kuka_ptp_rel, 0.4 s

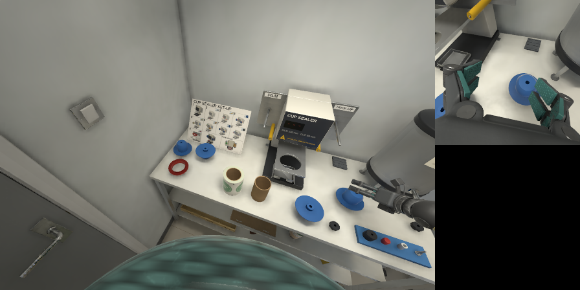R joints 79 108 73 123 50 19 56, 538 -620 190, 75 7 -66, -16 -95 -28, 100. Torso joints 772. Base. Camera 130 6 842, 70 5 -72, 7 -100 0

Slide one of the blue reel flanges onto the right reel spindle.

PTP_REL {A1 11.38, A2 0.24, A3 -16.30, A4 -0.60, A5 -37.00, A6 5.62, A7 25.02}
SET_torso({t1 2.7})
